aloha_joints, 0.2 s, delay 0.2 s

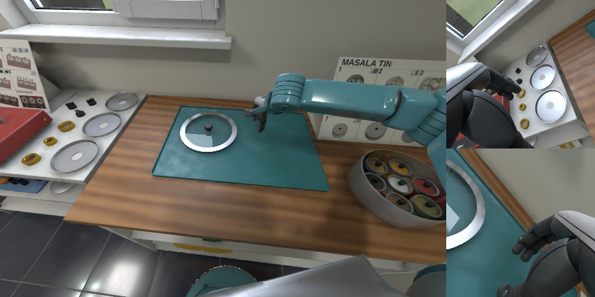R joints 92 50 -89 110 44 -75 74, 577 -228 103, 5 -3 -100, 99 -13 5, 44, tips 15 17 124, 24 76 125, 6 77 125. L joints 35 105 18 112 106 -89 26, 387 415 398, 0 0 -100, -100 0 0, 96, tips 15 12 123, 21 -106 124, 4 -106 125. Torso joints 245. Base. Head -11 50. Camera 169 -15 494, 62 -13 -77, -20 -98 0
[0.603, 1.840, 0.316, 1.960, 1.843, -1.545, 0.457, 1.00, 0.015, 0.012, 0.123, 0.021, -0.106, 0.124, 0.004, -0.106, 0.125, 1.603, 0.865, -1.551, 1.920, 0.769, -1.304, 1.295, 0.46, 0.015, 0.017, 0.124, 0.024, 0.076, 0.125, 0.006, 0.077, 0.125, 0.245, 0.000, 0.000, 0.000, -0.199, 0.881]

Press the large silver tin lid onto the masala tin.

[0.604, 1.840, 0.317, 1.959, 1.845, -1.546, 0.456, 1.00, 0.015, 0.012, 0.123, 0.021, -0.106, 0.124, 0.004, -0.106, 0.125, 1.607, 0.561, -1.554, 1.640, 0.781, -1.249, 1.237, 0.46, 0.015, 0.017, 0.124, 0.024, 0.076, 0.125, 0.006, 0.076, 0.125, 0.244, 0.000, 0.000, 0.000, -0.199, 0.881]
